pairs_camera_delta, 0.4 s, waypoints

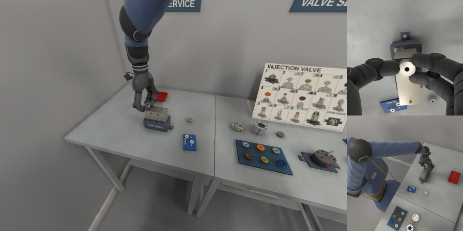R -128 -42 605, 0 76 65, 40 -59 70, 14, tips 0 -19 158, 15 18 159, -15 17 159. Base. Head 3 40. Camera 479, 0 -76 -65

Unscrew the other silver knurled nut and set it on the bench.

position x=+1 y=-1 z=-1 rotation rx=+0.4 ry=-30.3 rz=-25.8 grip=-14 thumb thumb_x=+0 thumb_y=+7 thumb_z=-4 index index_x=+0 index_y=-5 index_z=-2 middle middle_x=+0 middle_y=-6 middle_z=-3 | base forward=+0 left=+0 turn_left=+0.0 | head pan=+0.1 tilt=+0.0
